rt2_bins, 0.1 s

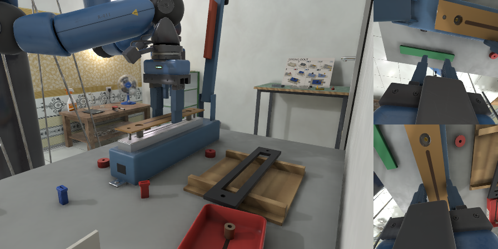R 445 -103 105, 0 0 -100, 93 -38 0, 45. L 410 36 138, 0 0 -100, -38 -93 0, 36. Base. Camera 601 -612 224, -20 95 -25, 98 21 1

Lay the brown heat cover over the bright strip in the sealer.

0 128 128 126 128 128 128 155 128 128 128 128 128 128 158 128 128 128
